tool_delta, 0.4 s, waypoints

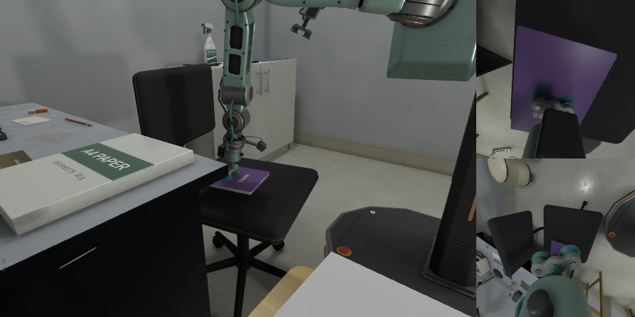R 215 -24 1073, -43 90 5, 90 43 -11, 40. L -38 392 827, -14 99 6, 46 1 89, 0. Camera 926, -1 37 93, 100 3 0

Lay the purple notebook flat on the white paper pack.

R500500500 L501433351505512471500
